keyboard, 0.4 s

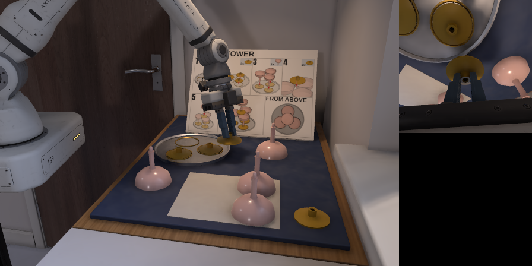R 77 334 883, 19 95 -25, 80 0 59, 16. Camera 422, -1 35 94, 100 2 0

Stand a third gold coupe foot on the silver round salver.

> a65 f1 w58 e3 x5
